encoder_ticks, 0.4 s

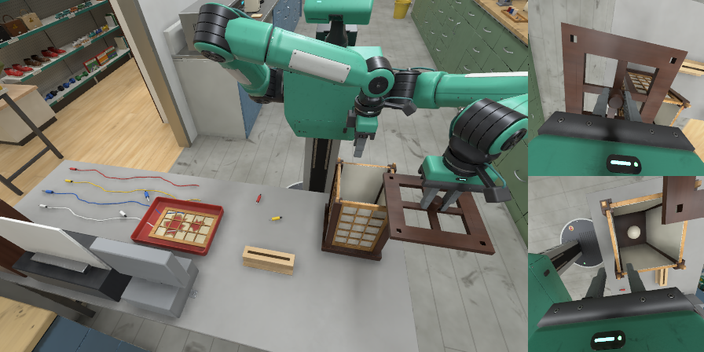R joints 134 6 -100 109 -50 73 4, 366 94 331, 1 0 -100, 100 -1 1, 38. L joints 121 48 -101 103 -68 97 -125, 548 250 340, 1 0 -100, 0 -100 0, 27. Torso joints 617. Base. Camera 949 -17 819, -65 -20 -73, -21 97 -8
3573,2111,906,3284,1485,2882,2091,38,3421,2596,898,3224,1272,3148,622,27,617,0,0,2048

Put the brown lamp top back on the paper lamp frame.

3598,2275,905,3404,1496,2918,2058,45,3443,2552,912,3325,1318,3109,761,0,617,0,0,2048
